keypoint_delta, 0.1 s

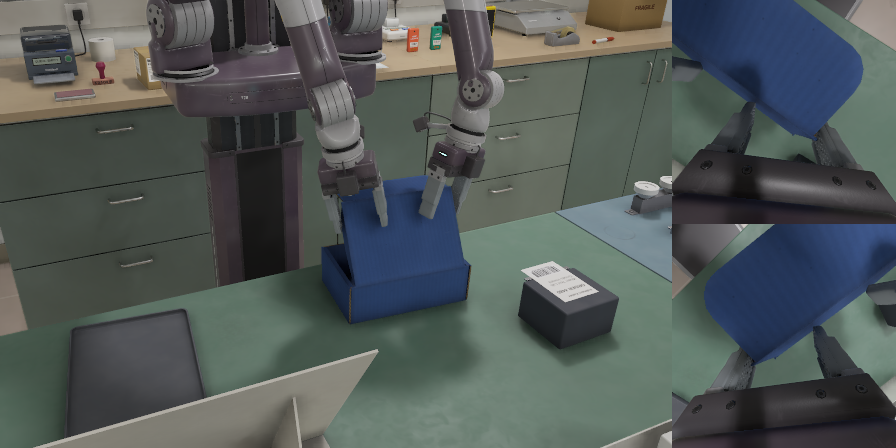R 47 515 996, 23 97 7, 97 -22 -9, 71. L 195 515 1048, -24 97 -8, 71 23 67, 70. Base. Camera 689, 0 46 89, 100 -1 0

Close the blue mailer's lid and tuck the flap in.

R496517511504499501495501501 L496518511498499498504501504 B500500500
